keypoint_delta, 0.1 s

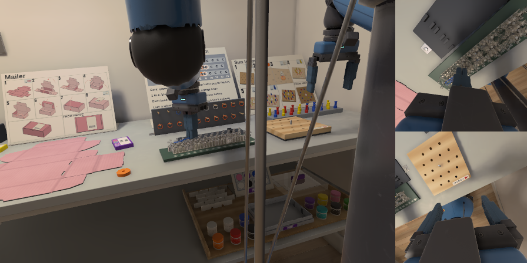R 374 87 649, 1 99 14, 100 0 -2, 94. L -32 194 634, 0 100 0, 82 0 -57, 1. Base. Camera 250, -2 28 96, 100 8 0

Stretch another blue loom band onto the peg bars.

R500500500500500500500500500 L504500497497501491501501508 B500500500
